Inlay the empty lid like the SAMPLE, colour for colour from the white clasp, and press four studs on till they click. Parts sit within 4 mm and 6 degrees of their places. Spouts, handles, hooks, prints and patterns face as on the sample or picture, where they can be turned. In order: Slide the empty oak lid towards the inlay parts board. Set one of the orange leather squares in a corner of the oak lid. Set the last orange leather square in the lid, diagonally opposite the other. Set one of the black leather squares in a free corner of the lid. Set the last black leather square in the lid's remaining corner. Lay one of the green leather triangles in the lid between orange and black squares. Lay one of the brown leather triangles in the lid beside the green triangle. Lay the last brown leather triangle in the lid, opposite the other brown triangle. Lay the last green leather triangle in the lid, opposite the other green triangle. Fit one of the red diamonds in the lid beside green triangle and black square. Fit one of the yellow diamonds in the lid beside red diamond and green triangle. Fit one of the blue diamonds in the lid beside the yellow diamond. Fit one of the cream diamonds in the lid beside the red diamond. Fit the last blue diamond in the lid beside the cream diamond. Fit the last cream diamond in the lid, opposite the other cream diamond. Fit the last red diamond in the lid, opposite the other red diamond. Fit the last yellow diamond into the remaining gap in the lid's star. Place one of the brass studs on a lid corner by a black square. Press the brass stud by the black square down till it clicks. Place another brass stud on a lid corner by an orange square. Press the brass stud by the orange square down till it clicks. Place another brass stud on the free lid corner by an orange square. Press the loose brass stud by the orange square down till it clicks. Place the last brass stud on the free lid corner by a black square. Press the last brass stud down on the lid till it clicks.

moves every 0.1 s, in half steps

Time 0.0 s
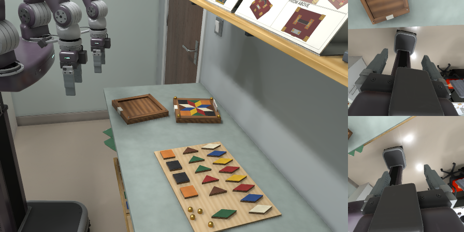C529 R428616484501600500506500400094e382507496 L432626562499600501506501400094e392515579

R498498501 L498498501
R498502501 L498504501
R498514501e500516500 L498514501e500516500
R497530503e498532501 L498530501e498532501
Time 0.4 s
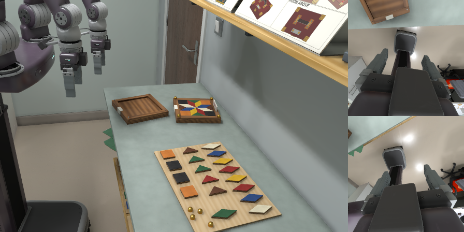C529 R428618484500600500506500400094e383508496 L432629562499600501506501400094e393516579

R497544503e500544500 L498542501e500544500
R498552501e508546497 L497552503e506548498
R498548501e506546498 L497550503e504546499
R498544501e502544499 L498546501e502544499
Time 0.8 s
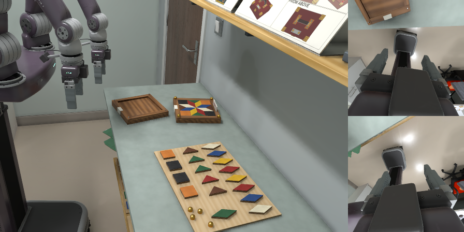C529 R428628484500600500506500400094e384517496 L432639562499600501506501400094e393526579

R498540501e498542501 L500540500e500542500
R496542501e500544500 L498540501e500542500
R497542503e500544500 L498540501e498542501
R499540503e500542500 L498542501e498544501
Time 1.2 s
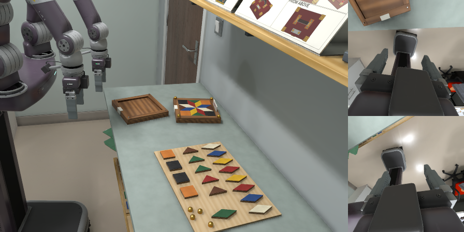C529 R428638484500600500506500400094e384526496 L432648562499600501506501400094e393535579

R498538501e498542501 L498540501e498542501
R498534501e494540502 L498534501e494538502
R498522501e489534504 L496522501e491530505
hold
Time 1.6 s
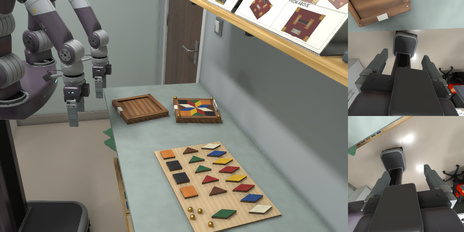C529 R429644484500600500506500400094e383534496 L432655562499600501506501400094e392543579

hold
L499500503
hold
hold
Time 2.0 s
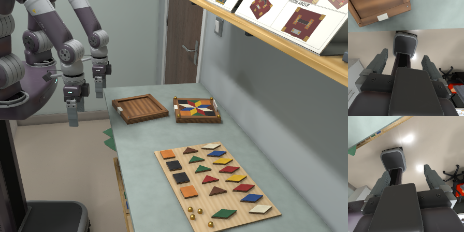C529 R428644484501600500506500400094e382535496 L432655562499600501506501400094e392543579

B501499501
B503494506
R498500501 B508486515
B513476525
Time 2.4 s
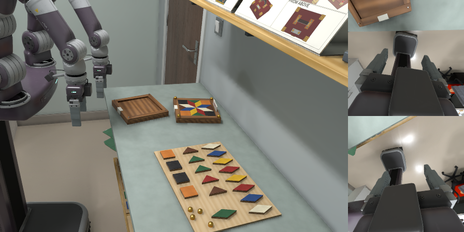C529 R432643484501600499509499400094e385535494 L433654562500600500509500400094e393543578

B519467535
B523459543
L503500495 B528452550
B531447556
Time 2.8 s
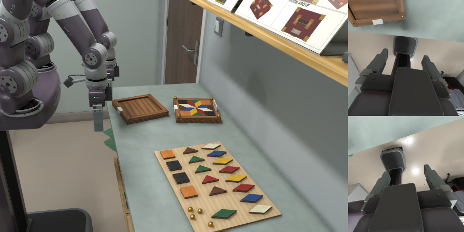C529 R451644478501600500522500402094e401535484 L443654555499600500521501402094e400543568

B534443560
B536441564
B537439565
B537439565
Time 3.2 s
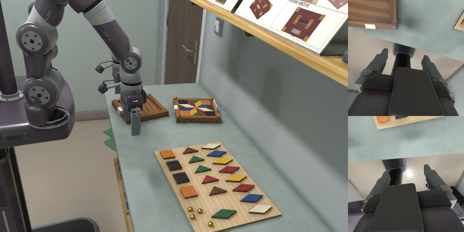C529 R480644475501600500539500408094e429535472 L457654549499600500539501408094e412543554

B535441563
B533444560
B531449555
B527454549
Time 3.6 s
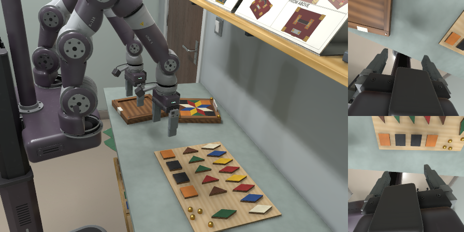C529 R506644477500600500554500416094e457535466 L471655547499600500554501416094e426543544

B523461541
B518469533
B513478524
B507487514
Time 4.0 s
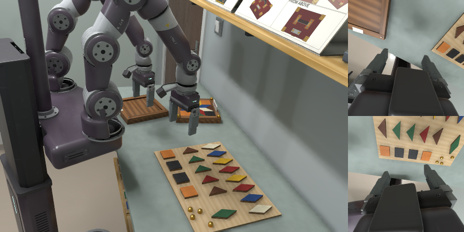C529 R519644480500600500561500421094e473535465 L478655547499600500561501421094e434543539

hold
hold
hold
hold
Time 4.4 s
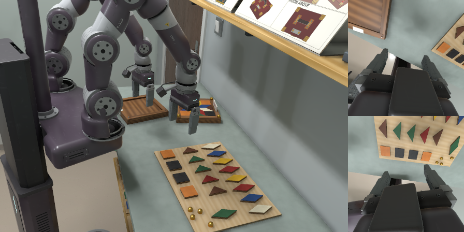C529 R519644481501600500562500421094e474535464 L477654547499600500561501421094e435543539

hold
hold
hold
hold
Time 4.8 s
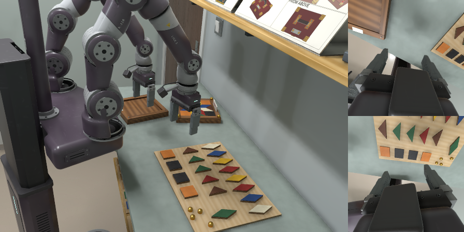C529 R519644480500600500562500421094e475535464 L478655547499600500561501421094e435543539

R499508492500504500500 L495508510500502500500
R506522481500510500500 L493518522500504500500
R514542468500514500500 L491534537500506500500
R519558456500514500500 L489546550500508500460
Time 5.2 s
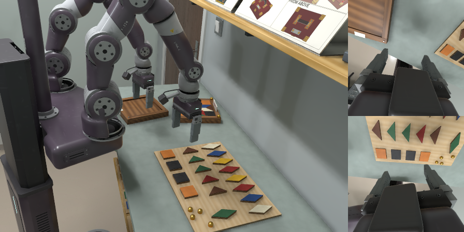C529 R521650476500600500556500417094e479537464 L477660552499600500559500419094e438545541

R521570444500516500500 L485558562502508499460
R521578436499516498500 L483562569502508499460
R517580433499516498500 L483564569502508499484
R514576434497516499500 L485560566502508499500
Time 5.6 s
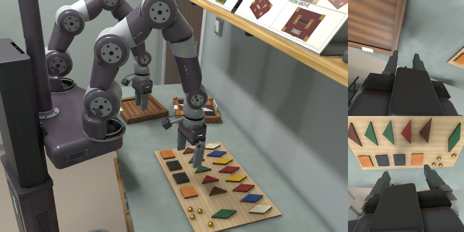C529 R526667463500600501546501411094e494545461 L474673566499600500554500416042e444553551

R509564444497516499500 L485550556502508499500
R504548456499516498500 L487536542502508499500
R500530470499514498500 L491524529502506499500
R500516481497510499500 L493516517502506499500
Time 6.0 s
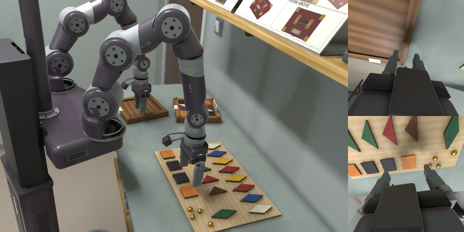C529 R527676454500600501536501407094e504552455 L473680574499600500549500413042e447559559

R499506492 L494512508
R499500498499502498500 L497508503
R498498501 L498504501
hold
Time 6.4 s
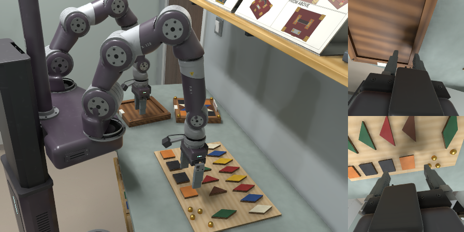C529 R527677454500600500535500406094e505553455 L472682574499600500548501412042e448561560

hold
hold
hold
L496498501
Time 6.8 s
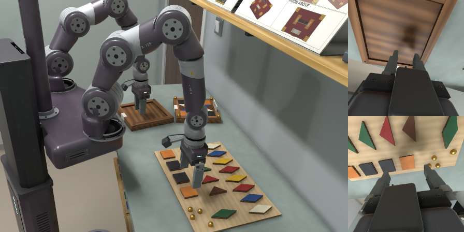C529 R527677454500600500535500406094e505553455 L472682574499600500548501412042e448561560

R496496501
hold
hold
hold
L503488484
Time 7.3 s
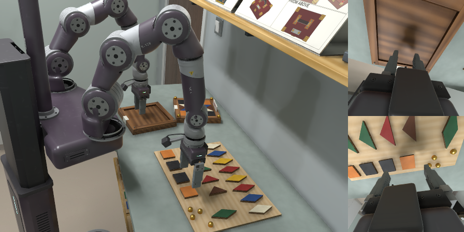C529 R527677454500600500535500406094e504553455 L472682574499600500548501412042e448561560

L511480465499502498500
L523484437
L532494420498504501500
L531498418498504501500
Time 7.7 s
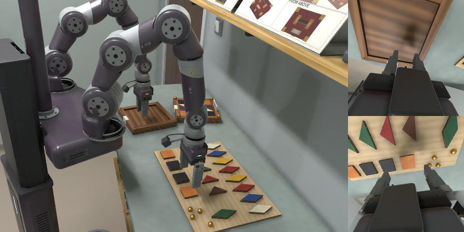C529 R527676454500600500535500406094e504553455 L476679565499600501547501412042e450559552

L527500430497504499500
L517504452
L510510473497502499500
L502512489
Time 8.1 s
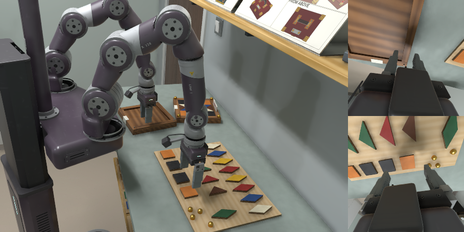C529 R527677454500600500535500406094e504553455 L481680552499600500545500411042e453560545

L499510496
hold
hold
hold
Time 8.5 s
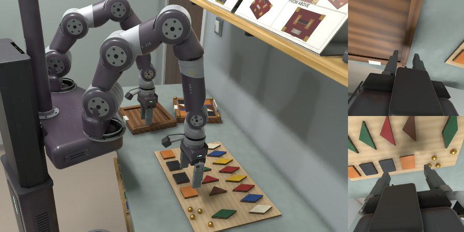C529 R527677454500600500535500406094e504553455 L481682552499600499545500411042e454561545

L498508501
L500518500502500499500
L501522502
L498520501
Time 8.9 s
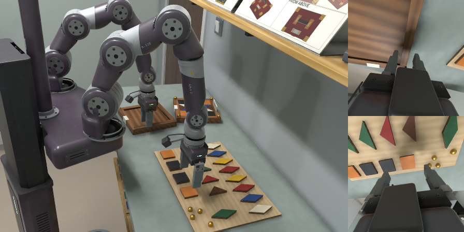C529 R527677454500600500535500406094e504553455 L482686552500600500545500411042e455563545

L496518501
R496498499 L496514499
L498510501
hold
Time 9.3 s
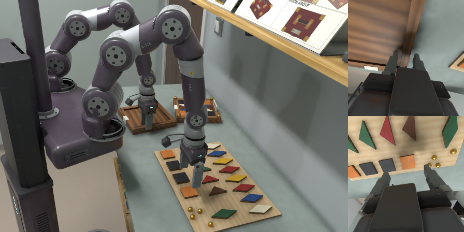C529 R527677454500600500535500406094e504553455 L482689552500600500545500411042e457566546

L498502501
hold
L498498501500500500460
L498498501500500500460
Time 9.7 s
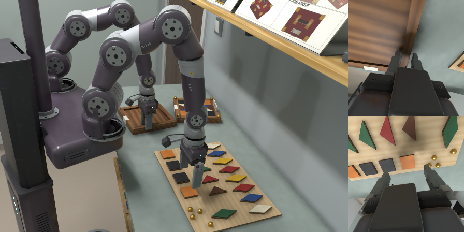C529 R527677454500600500535500406094e504553455 L482689552499600500545500411022e457566546

L498498501500500500466
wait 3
L498498494
L500498487
L503498472
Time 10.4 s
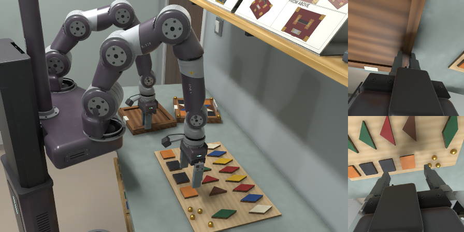C529 R527677454500600500535500406094e504553455 L482689551499600500545500411022e457566545

L508498455
L514498436
L519496420
L521496413
